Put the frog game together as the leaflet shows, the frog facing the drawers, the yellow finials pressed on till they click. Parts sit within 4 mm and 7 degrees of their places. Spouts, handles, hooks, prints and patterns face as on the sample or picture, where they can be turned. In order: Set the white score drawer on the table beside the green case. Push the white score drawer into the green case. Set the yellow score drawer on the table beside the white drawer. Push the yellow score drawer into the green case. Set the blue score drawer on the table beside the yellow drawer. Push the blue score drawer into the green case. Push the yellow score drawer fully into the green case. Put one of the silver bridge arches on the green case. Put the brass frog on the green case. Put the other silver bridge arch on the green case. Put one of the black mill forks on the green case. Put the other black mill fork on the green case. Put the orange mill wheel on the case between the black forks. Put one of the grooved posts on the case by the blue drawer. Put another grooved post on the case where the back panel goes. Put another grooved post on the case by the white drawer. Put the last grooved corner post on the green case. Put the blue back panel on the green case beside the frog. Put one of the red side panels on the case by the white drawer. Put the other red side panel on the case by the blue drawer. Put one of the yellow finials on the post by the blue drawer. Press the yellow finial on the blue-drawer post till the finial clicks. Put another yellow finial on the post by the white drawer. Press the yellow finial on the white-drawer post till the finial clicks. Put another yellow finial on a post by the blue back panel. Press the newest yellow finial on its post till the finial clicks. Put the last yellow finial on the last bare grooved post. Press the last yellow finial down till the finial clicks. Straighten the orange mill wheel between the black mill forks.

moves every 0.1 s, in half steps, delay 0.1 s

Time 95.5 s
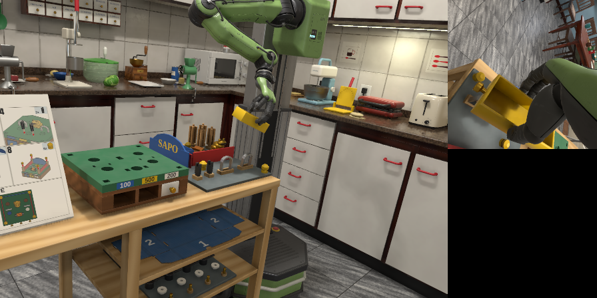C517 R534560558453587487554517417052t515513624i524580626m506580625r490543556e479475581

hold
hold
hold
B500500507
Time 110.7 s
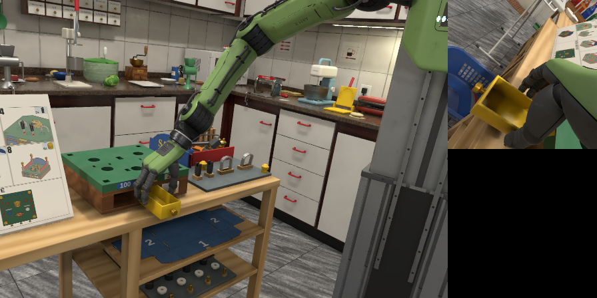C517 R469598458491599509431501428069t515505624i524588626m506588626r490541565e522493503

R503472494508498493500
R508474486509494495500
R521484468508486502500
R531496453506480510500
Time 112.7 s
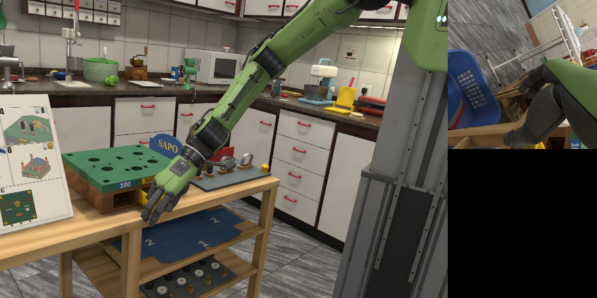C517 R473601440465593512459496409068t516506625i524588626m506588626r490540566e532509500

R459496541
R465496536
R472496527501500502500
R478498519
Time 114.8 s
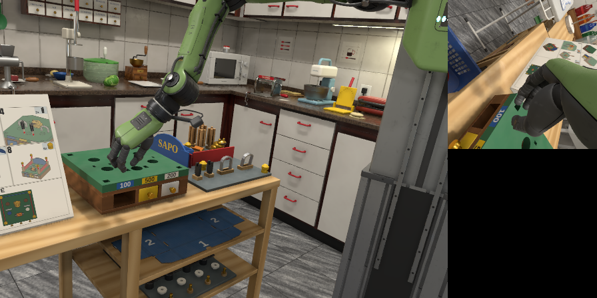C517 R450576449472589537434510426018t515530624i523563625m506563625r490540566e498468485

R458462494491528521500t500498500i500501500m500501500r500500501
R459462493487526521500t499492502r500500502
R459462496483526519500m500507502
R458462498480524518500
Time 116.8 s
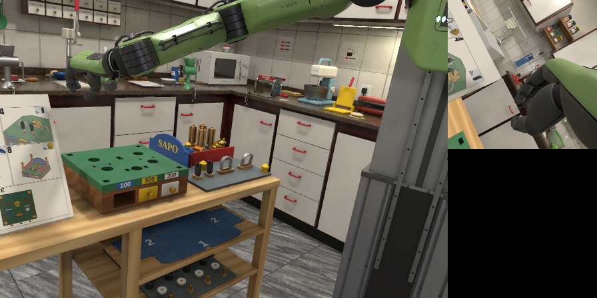C517 R416539468468577555415451518020t515529624i523564625m506565625r490540566e504488487

R494492510486532499500
R496494509484532500500
R499498507484532500500
R504502507482532501500
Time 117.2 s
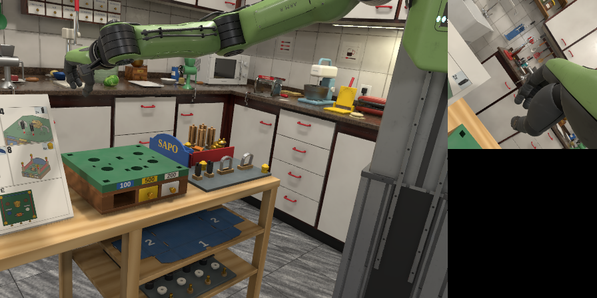C517 R415538469482583552422455544020t515529624i523564625m506565625r490540566e503496479

R506506503482530501500
R509510500482530501500
R511514496482530501500
R514518492482532501500
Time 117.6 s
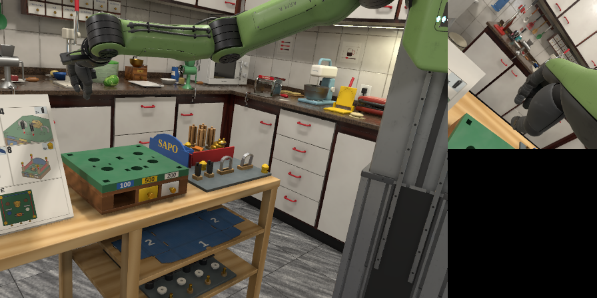C517 R417540469493590543435463566020t515529624i523564625m506565625r490540566e501500472

R517520489482532501500
R518524483482532501500
R522528478483532498500
R523530476483532498500
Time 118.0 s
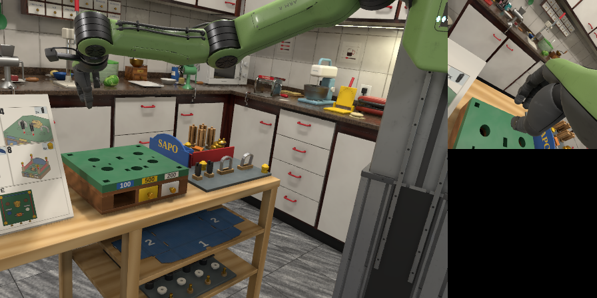C517 R421545466501595531454473584020t515529624i523564625m506565625r490540566e499502464

R525534470485530497500
R528536464485532497500
R530538460485532494500
R530538458485530494500
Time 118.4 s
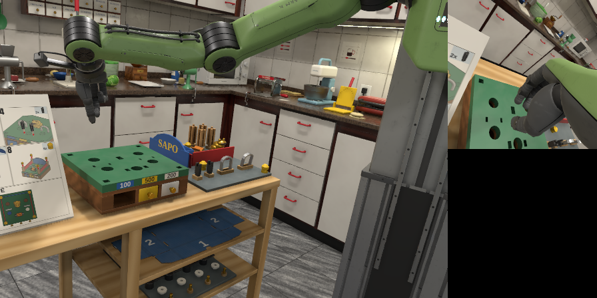C517 R427553459510598518475485596020t515529624i523564625m506565625r490540566e498504454

R529540457487528493500
R527538458490526494500
R525536463490522494500
R521534468493518495500
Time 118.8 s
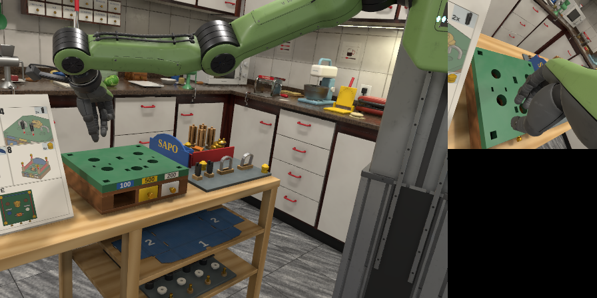C517 R433561449517598506495494600020t515529624i523564625m506565625r490540566e497505443

R513520482496510497500
R503506494
R500500500
hold
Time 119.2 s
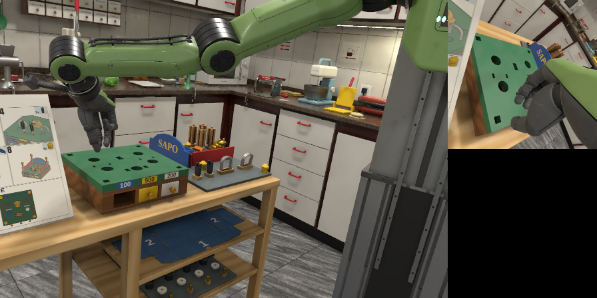C517 R435565445519598503501497600020t515529624i523564625m506565625r490540566e497504438

hold
B500500496
B500500488
B500500478
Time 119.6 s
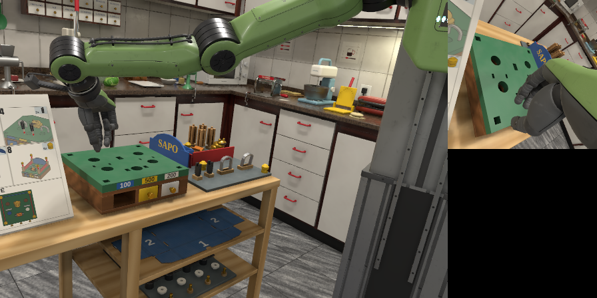C517 R435565447519598503502497600020t515529624i523564625m506565625r490540566e497504439

B500500468
R500500504 B500500460
B500500452
B500500445
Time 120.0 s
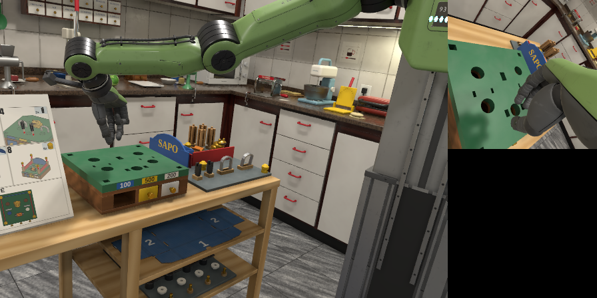C517 R438565465519598501512497599020t515529624i523564625m506565625r490540566e498504449

B500500438
B500500433
R500500503 B500500428
B500500424
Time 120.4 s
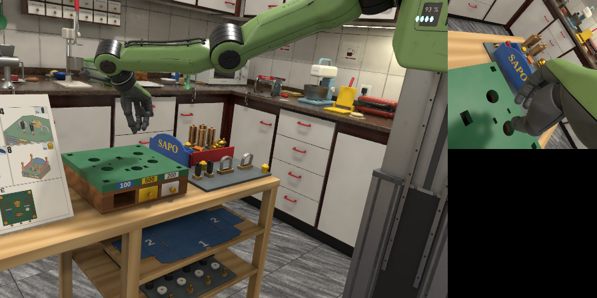C517 R448565499519598497530497595020t515529624i523564625m506565625r490540566e503504470

R501498501500502500500 B500500421
B500500419
B500500418
B500500418
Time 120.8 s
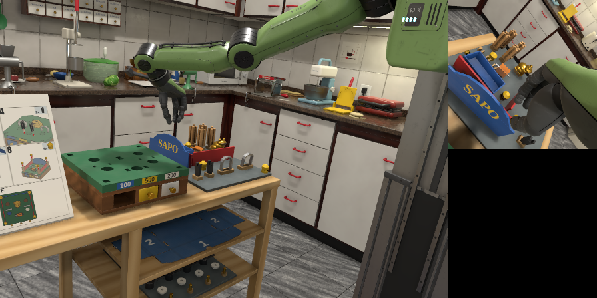C517 R469565537518598493553497585020t515529624i523564625m506565625r490540566e515504496

B500500419
B500500421
B500500424
B500500428
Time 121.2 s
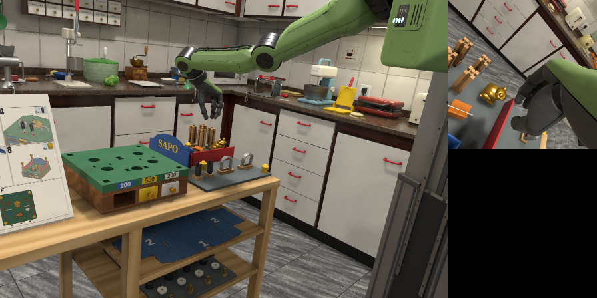C517 R498565569515598488572497569020t515529624i523564625m506565625r490540566e534504518

B500500433
R498500498 B500500439
B500500446
B500500454
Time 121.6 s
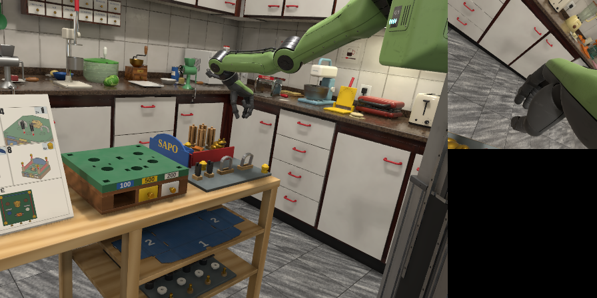C517 R528565590512598486584497554020t515529624i523564625m506565625r490540566e553504533

B500500462
R498498498 B500500470
R498498498500498500500 B500500479
R498500498 B500500488
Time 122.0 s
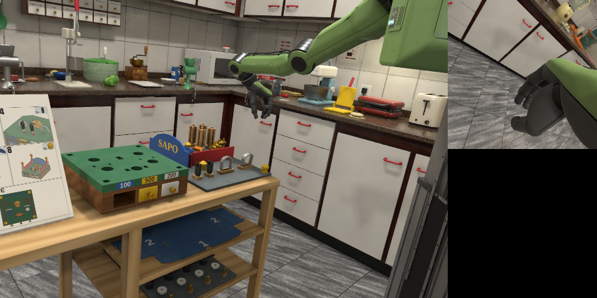C517 R545565598511598484589497545020t515529624i523564625m506565625r490540566e566504540

R498500496 B503500496
B513500500
B528500501
R492502500 B543500500
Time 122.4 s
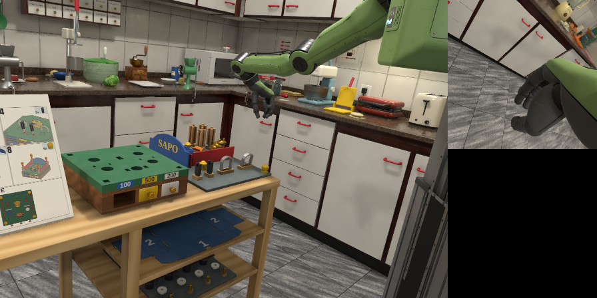C517 R545565599510598484590498544020t515529624i523564625m506565625r490540566e566504541

B551500500
B552500500
B546500500
B535500500
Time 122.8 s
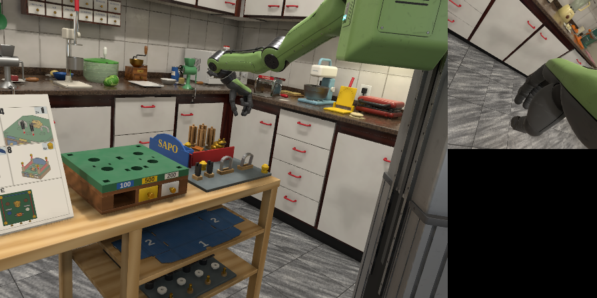C517 R521565602511598484590497544020t515529624i523564625m506565625r490540566e546504543

B518500500
B504500505
B499500519
B499500537
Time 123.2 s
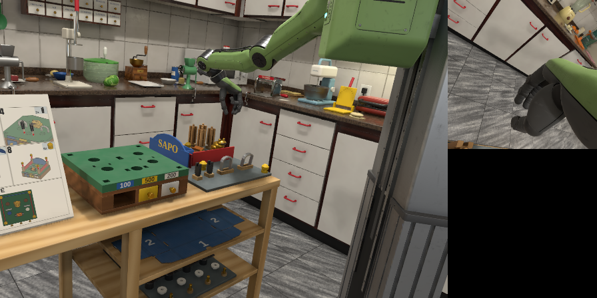C517 R514565602511598484589497545020t515529624i523564625m506565625r490540566e536504544

R494500496 B500500553
B500500562
R494500496 B500500563
B500500557
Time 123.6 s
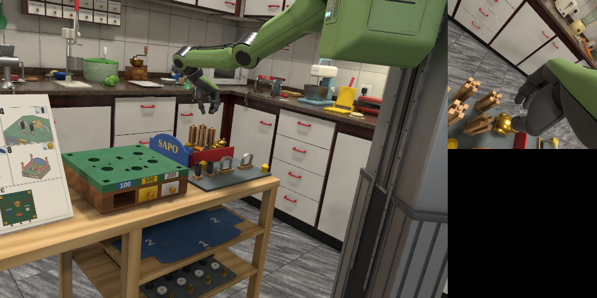C517 R487565588513598486581497559020t515529624i523564625m506565625r490540566e521504536

B500500546
B500500530
hold
R501502504
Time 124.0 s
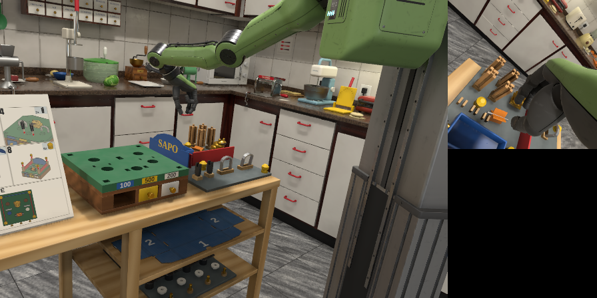C517 R470565575515598488573497568020t515529624i523564625m506565625r490540566e508504526

R503500505
hold
hold
hold
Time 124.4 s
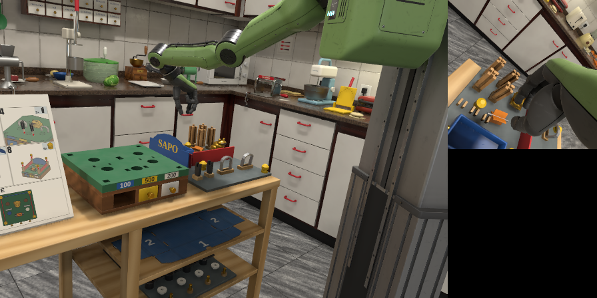C517 R471565576515598488573497568020t515529624i523564625m506565625r490540566e507504527

R500502500
R500510500e500512500
R500526500e500528500
R500542498e500540500
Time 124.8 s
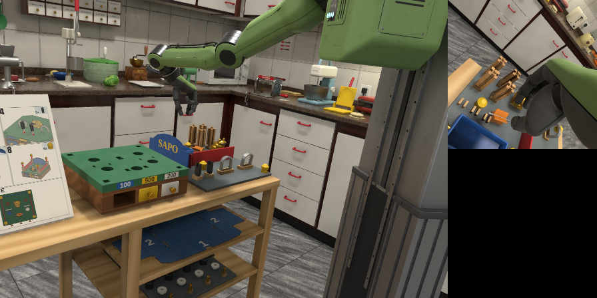C517 R471567576515598488573497568020t515529624i523564625m506565625r490540566e507505527

R500550500e499542498
R500552500e499544498
R500548500e500544500
R500538500e500544500
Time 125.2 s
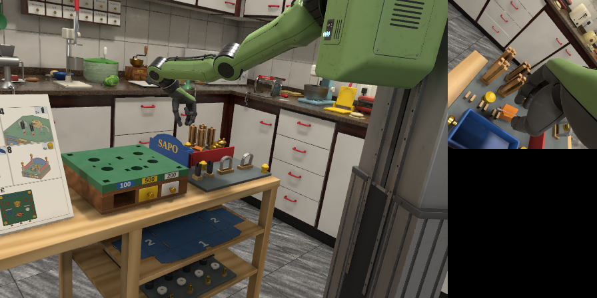C517 R471578576515598488573498568020t515529624i523564625m506565625r490540566e507514526

R498524500e501536502
hold
hold
hold
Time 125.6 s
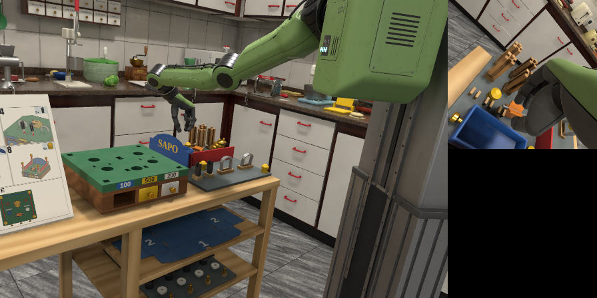C517 R471582576515598488573497568020t515529624i523564625m506565625r490540566e507521527

hold
hold
R502500500
R504500499
hold
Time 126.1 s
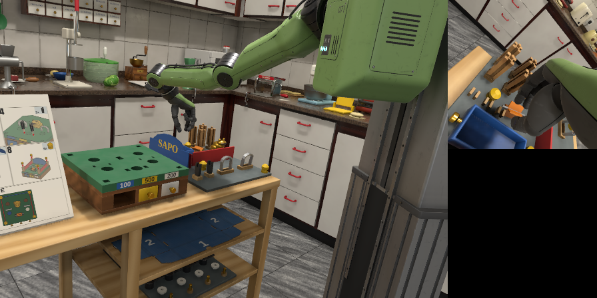C517 R471582576515598488573497568020t515529624i523564625m506565625r490540566e507521527

R502500499500500500500
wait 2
R500502500
R500510500e500508500
R500524500e500526500
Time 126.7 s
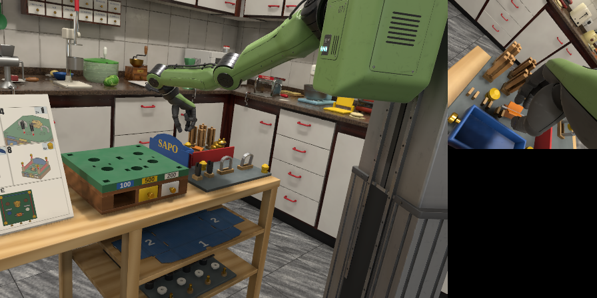C517 R471582576515598488573497568020t515529624i523564625m506565625r490540566e508521527

R500540500e500540500
R500550500e498544500
R500550500e499542498
R500544500e500542500
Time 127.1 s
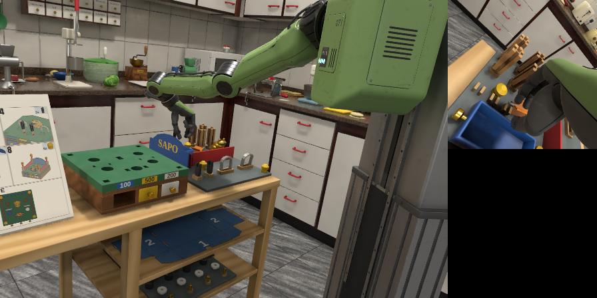C517 R471590576515598488573497568020t515529624i523564625m506565625r490540566e508528526

R500530500e501540502
Re501522502
hold
R500498498
